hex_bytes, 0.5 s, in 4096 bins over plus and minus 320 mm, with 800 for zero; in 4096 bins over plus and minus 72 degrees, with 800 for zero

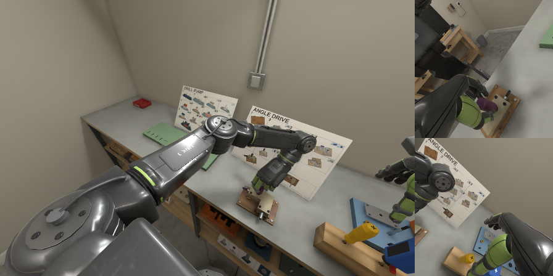R 407 295 156, 0 100 0, 58 0 81, 96, tips 15 -12 123, 21 106 124, 4 106 125, -13 107 122, -28 104 102. L 216 503 304, 0 100 -1, 86 1 52, 30, tips 21 -25 124, 24 -71 125, 5 -69 125, -10 -41 58, -22 -41 52. Base. Head 36 40. Camera 609, 0 64 77, 100 0 0

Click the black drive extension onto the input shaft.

7FE8008008008008000008008008008008008008008008008008008008008008007FD7FF7FC8008008007F97EA8168018007EE8008057E9802801806820805807822800800800800800
